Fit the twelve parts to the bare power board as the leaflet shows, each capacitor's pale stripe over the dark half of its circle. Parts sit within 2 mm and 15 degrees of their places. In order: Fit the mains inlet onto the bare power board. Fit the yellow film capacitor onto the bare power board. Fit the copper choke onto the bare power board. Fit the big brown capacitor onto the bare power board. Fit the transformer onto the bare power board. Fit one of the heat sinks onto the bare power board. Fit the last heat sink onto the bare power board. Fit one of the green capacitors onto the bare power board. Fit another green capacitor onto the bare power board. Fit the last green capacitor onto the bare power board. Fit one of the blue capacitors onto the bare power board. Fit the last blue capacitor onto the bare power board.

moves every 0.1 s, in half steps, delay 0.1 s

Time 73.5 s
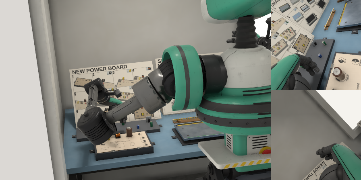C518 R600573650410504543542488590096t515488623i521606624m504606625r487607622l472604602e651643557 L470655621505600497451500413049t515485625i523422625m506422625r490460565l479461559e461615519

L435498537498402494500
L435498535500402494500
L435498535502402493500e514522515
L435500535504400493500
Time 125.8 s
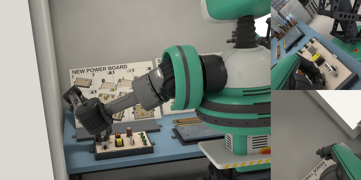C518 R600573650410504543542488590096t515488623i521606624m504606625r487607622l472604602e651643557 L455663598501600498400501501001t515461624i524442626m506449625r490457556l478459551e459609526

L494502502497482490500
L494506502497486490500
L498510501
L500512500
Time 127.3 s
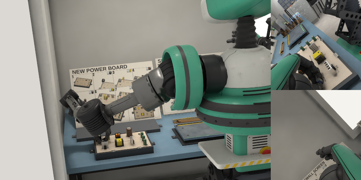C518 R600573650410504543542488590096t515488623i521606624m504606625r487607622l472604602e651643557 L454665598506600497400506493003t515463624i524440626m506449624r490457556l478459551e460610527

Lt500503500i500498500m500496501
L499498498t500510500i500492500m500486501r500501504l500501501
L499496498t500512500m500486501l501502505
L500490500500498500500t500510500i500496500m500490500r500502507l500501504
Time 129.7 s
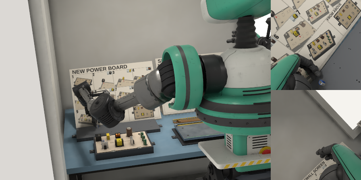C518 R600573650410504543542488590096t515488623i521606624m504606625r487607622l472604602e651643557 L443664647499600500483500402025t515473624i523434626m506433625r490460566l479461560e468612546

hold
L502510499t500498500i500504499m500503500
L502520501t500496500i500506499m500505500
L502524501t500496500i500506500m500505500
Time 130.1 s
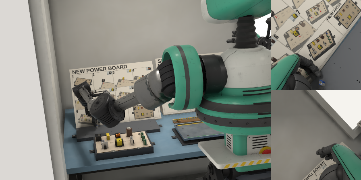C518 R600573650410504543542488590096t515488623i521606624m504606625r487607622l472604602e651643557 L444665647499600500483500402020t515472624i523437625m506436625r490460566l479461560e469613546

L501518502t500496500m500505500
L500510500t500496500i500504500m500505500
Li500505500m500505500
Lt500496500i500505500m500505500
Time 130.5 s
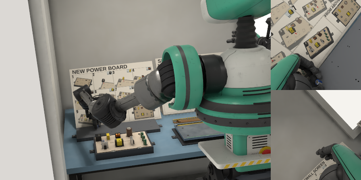C518 R600573650410504543542488590096t515488623i521606624m504606625r487607622l472604602e651643557 L444668647499600500483500402009t515467624i523443625m506442625r490460566l479461560e470613547

L500500500t500496500i500505500m500505500
Lt500498500i500506500m500505500
Lt500497499i500502499m500501499
Lt500492498i499503498m500503498r500499498l500499498
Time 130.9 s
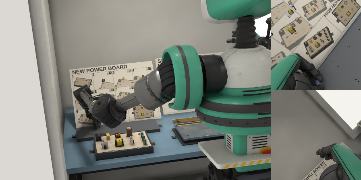C518 R600573650410504543542488590096t515488623i521606624m504606625r487607622l472604602e651643557 L444668648499600500483500402005t515466625i524447626m507445626r490460566l479461560e470613547

L499496498t501488496i499503498m499504497r500500497l501500497
L501484498i499504498r500500497l501500497
L509470493500508500500t501489496i499506498m499507497r500500497l501500497
L523458485498520501500r500500497e483486484
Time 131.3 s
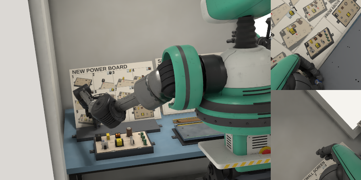C518 R600573650410504543542488590096t515488623i521606624m504606625r487607622l472604602e651643557 L444665647499600500481500402002t516463624i524447625m506445625r490460563l480461556e469613546

L542460474500538500500t500490497r500500497l500500498
L564474461500558500500r500500497l500500498
L582490450500576500500
L591498446500584500500r500499497l500499498
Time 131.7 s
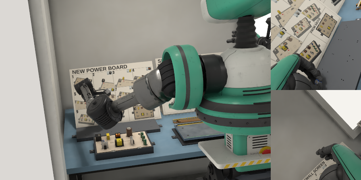C518 R600573650410504543542488590096t515488623i521606624m504606625r487607622l472604602e651643557 L455660640498600500448499415002t516463624i524448625m506445626r491460559l479461554e466612541

L595500445499586498500
L597500444499588498500
L596500442499588496500r499499499l500499499
L596500442499588496500
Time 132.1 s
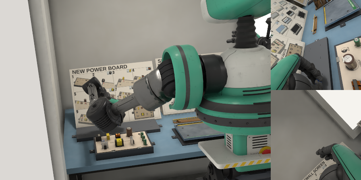C518 R600573650410504543542488590096t515488623i521606624m504606625r487607622l472604602e651643557 L472660630498600501412499452002t516463624i524448625m506445626r491459557l479460552e466613540

L591502446499584498500
L586506451499578498500r500499499l500499499
L570510460499564498500
L550510471498546499500
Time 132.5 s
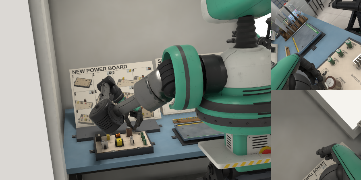C518 R600573650410504543542488590096t515488623i521606624m504606625r487607622l472604602e651643557 L489661620499600502400499505002t516463624i524448625m506445626r490458557l478458551e468616541

L527508484498526499500
L513504494
hold
hold
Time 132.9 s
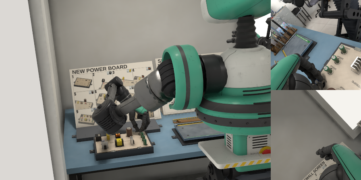C518 R600573650410504543542488590096t515488623i521606624m504606625r487607622l472604602e651643557 L494663617500600501402500521002t516463624i524448625m506445626r490458556l478458551e470617543

L500500500500500500500
L500500500500504500500
L496500499502516493500
L494502500503526489500
L494506500504522491500
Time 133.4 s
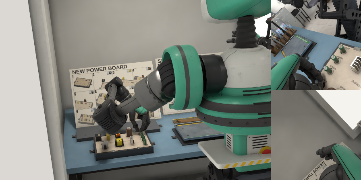C518 R600573650410504543542488590096t515488623i521606624m504606625r487607622l472604602e651643557 L494663617502600501403501525002t516463624i524448625m506445626r490458556l478458551e471617544

L498508499
L499510498
L500510500
hold
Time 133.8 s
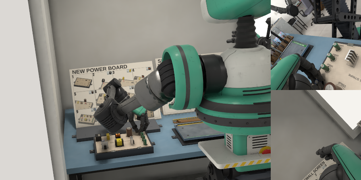C518 R600573650410504543542488590096t515488623i521606624m504606625r487607622l472604602e651643557 L494664617506600502406505534002t516463624i524448625m506445626r490458556l478458551e472617545

L500502500
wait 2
L500500500t499495498i499502499m500504498
Lt500501500i500499500m500501500
L500498500m500499500
Lt500501500i500498500m500498500
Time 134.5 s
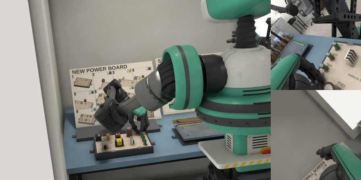C518 R600573650410504543542488590096t515488623i521606624m504606625r487607622l472604602e651643557 L494665617506600502406505534003t516464624i524448625m506445626r490458556l478458551e472617546

Lt500502500i500498500m500497500
Lt500503500i500497500m500497500
L500496500t500509500i500488500m500490499r500501504l501502502
L500492500t500513500i500484500m500486499l501502503
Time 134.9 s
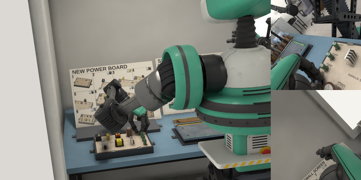C518 R600573650410504543542488590096t515488623i521606624m504606625r487607622l472604602e651643557 L494665617506600502406505534008t516466624i524445625m506442626r490458556l478458551e472617546

L500484500t500517500i500482500m500483500r500503504l501502506
L499474496500498500500t499517500i500483500m501484500r500501505
L495452489499488498500t499510500l500501503e478486479
L487432477496474495500r500499503l500500502e463482458
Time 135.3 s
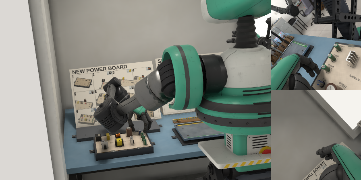C518 R600573650410504543542488590096t515488623i521606624m504606625r487607622l472604602e651643557 L494662617506600502406504534045t515484624i524425625m506423625r490461562l479461556e471616545

L474418459497452490500r500500502l500500502e449476423
L468416445496438487500r500500502e443468391
L470430446498442486500e448460390
L479452456499454488500e460456409
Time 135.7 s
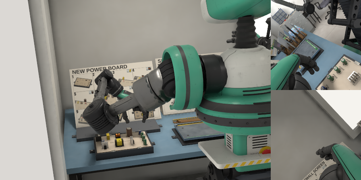C518 R600573650410504543542488590096t515488623i521606624m504606625r487607622l472604602e651643557 L489645609512599504401512500055t515488624i524419625m507418625r490460565l479461559e459609526

L485464467499462490500e465442420
L485466469499462490500e472438423
L487470468500464492500e483450424
L489478468500466492500e499486430
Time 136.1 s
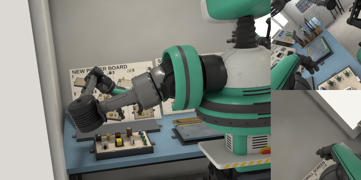C518 R600573650410504543542488590096t515488623i521606624m504606625r487607622l472604602e651643557 L486639603516598507405518476055t514488624i524419625m507418625r490460566l479461559e455601514

L487484468502466491500e517530435
L483488469502466491500e532560437
L479490469502464493500
L480490466502462493500
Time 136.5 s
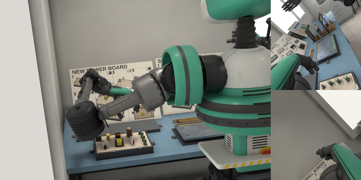C518 R600573650410504543542488590096t515488623i521606624m504606625r487607622l472604602e651643557 L483635597520597513414524454055t514488624i524419625m507418625r490460566l479461559e457604500

L477494455504452493500e566570423
L473498447506444490500e582568413
L477502455504452493500
L486500471503468495500
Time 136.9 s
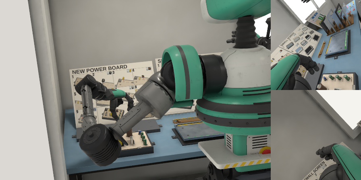C518 R600573650410504543542488590096t515488623i521606624m504606625r487607622l472604602e651643557 L478633587520595524439532428055t514488624i524419625m507418625r490460566l479461559e473619481

L494500487
hold
L501500502500500500500
hold
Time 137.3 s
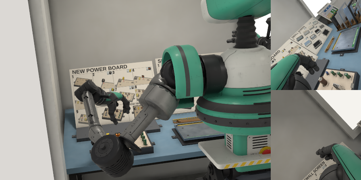C518 R600573650410504543542488590096t515488623i521606624m504606625r487607622l472604602e651643557 L477633585519594527446533422055t514488624i524419625m507418625r490460566l479461559e476621479

L500498500
hold
hold
hold
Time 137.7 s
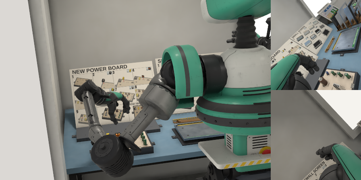C518 R600573650410504543542488590096t515488623i521606624m504606625r487607622l472604602e651643557 L477633585519594527447533422055t514488624i524419625m507418625r490460566l479461559e476621479

L500500500
hold
hold
hold
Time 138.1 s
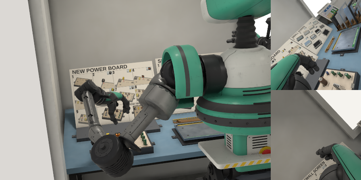C518 R600573650410504543542488590096t515488623i521606624m504606625r487607622l472604602e651643557 L477633585519594527447533422055t514488624i524419625m507418625r490460566l479461559e476621479

hold
hold
hold
hold
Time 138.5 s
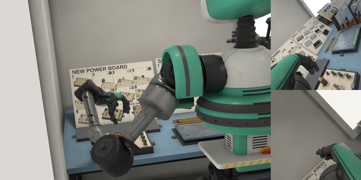C518 R600573650410504543542488590096t515488623i521606624m504606625r487607622l472604602e651643557 L477633585519594527447533422055t514488624i524419625m507418625r490460566l479461559e476621479

done
